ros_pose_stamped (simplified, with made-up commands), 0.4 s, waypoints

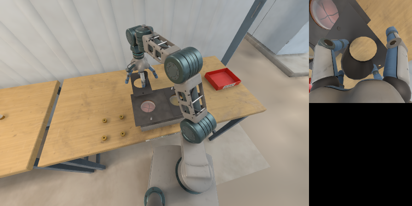R 531 324 185, -1 -1 -100, 93 37 -1, 96, tips 0 -56 157, 98 0 156, 0 59 158, -97 0 155. Base. Head 7 55. Camera 11 173 686, 56 7 -82, 13 -99 0
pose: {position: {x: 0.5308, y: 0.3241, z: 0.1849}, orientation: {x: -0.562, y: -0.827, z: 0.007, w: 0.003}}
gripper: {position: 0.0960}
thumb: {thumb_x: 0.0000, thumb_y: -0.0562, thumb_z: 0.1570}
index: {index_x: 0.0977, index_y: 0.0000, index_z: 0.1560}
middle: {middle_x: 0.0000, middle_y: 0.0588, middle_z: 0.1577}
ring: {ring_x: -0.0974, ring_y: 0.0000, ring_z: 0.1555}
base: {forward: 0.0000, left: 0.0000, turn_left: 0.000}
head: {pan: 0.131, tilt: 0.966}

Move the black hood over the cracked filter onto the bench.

pose: {position: {x: 0.5970, y: 0.3580, z: 0.1659}, orientation: {x: -0.563, y: -0.827, z: 0.002, w: 0.000}}
gripper: {position: 0.0816}
thumb: {thumb_x: 0.0000, thumb_y: -0.0284, thumb_z: 0.1512}
index: {index_x: 0.0983, index_y: 0.0000, index_z: 0.1557}
middle: {middle_x: 0.0000, middle_y: 0.0158, middle_z: 0.1458}
ring: {ring_x: -0.0980, ring_y: 0.0000, ring_z: 0.1552}
head: {pan: 0.129, tilt: 0.965}
